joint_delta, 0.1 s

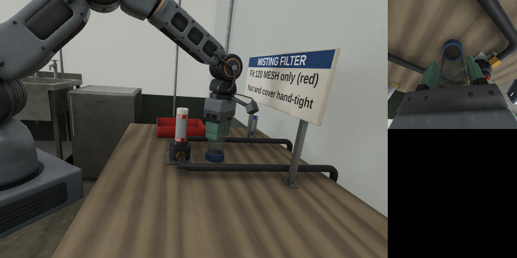R joints 37 36 85 0 59 57, 474 -315 84, 0 0 -100, -100 8 0, 56. Torso joints 467. Base. Camera -89 -548 264, 84 47 -28, 51 -86 8

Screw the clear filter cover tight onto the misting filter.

R500500500500500500486 B500500500
